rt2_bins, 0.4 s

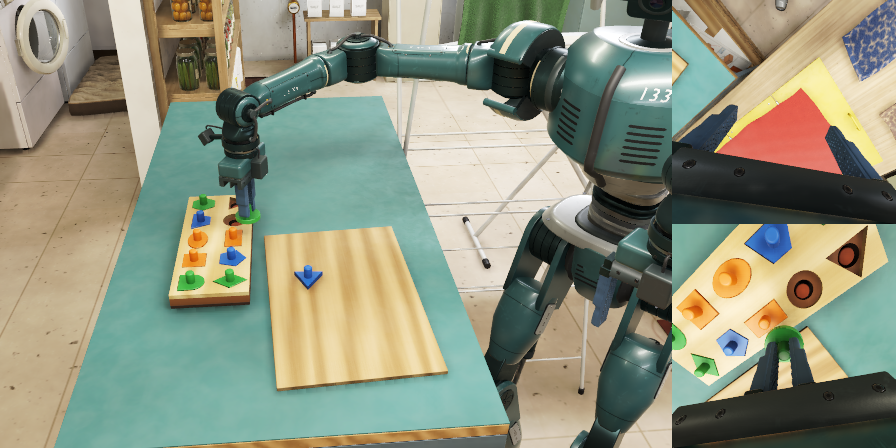R 499 -504 96, -1 0 -100, -88 -47 1, 15. L 479 254 240, 0 0 -100, 0 100 0, 110. Base. Camera 1133 421 755, -58 -62 -53, -73 69 0

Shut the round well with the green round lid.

0 120 81 115 129 128 129 227 128 128 128 128 128 128 0 128 128 128
